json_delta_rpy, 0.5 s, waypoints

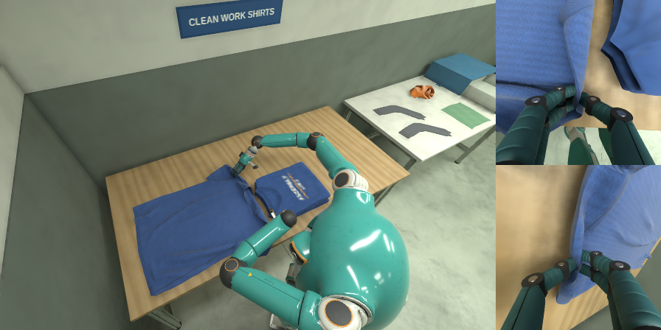R 553 -377 37, 36 45 -82, 20 82 54, 0, tips 0 -9 144, 12 6 146, -12 7 146. L 267 -121 32, 22 -17 -96, -69 -73 -3, 0, tips 0 7 144, 12 -8 146, -12 -6 146. Base. Camera 254 394 1099, 19 -62 -76, -94 -33 4

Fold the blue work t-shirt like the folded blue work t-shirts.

{"right": {"position": {"x": -2.6, "y": 1.2, "z": 0.0}, "grip": 0.28, "thumb": {"thumb_x": 0.0, "thumb_y": -17.6, "thumb_z": 1.4}, "index": {"index_x": 0.0, "index_y": 19.6, "index_z": 1.1}, "middle": {"middle_x": 0.0, "middle_y": 19.3, "middle_z": 0.8}}, "left": {"position": {"x": 2.6, "y": -1.2, "z": -2.0}, "rotation": {"roll": -0.2, "pitch": -0.3, "yaw": -0.2}, "grip": 0.28, "thumb": {"thumb_x": 0.0, "thumb_y": 20.3, "thumb_z": 0.8}, "index": {"index_x": 0.0, "index_y": -18.2, "index_z": 0.4}, "middle": {"middle_x": 0.0, "middle_y": -19.4, "middle_z": 0.4}}, "base": {"forward": -0.1, "left": 0.0, "turn_left": 0.0}}
